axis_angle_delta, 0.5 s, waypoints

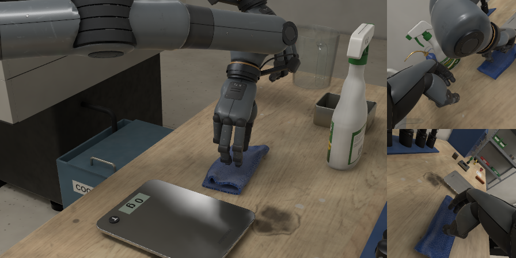R 610 -228 41, 0 -1 -100, -61 -79 1, 42, tips 17 18 123, 26 76 125, 6 76 125, -13 40 67. L 720 -67 137, -3 2 -100, -57 82 3, 30, tips 17 -23 124, 26 -70 125, 6 -70 125, -15 -70 121. Camera 323 -1056 536, 21 87 -45, 97 -24 -1

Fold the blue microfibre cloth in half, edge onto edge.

right position: 0.1 0.0 -2.1; rotation: -0.31 0.73 0.61 0.3; gripper: 4.2; thumb: 0.0 0.0 0.0; index: 0.0 0.0 0.0; middle: 0.0 0.0 0.0; ring: 0.0 0.0 -0.1
left position: 0.1 0.2 0.0; rotation: -0.45 0.40 0.80 0.1; thumb: 0.0 0.0 0.0; index: 0.0 0.0 0.0; middle: 0.0 0.0 0.0; ring: 0.0 0.0 0.0
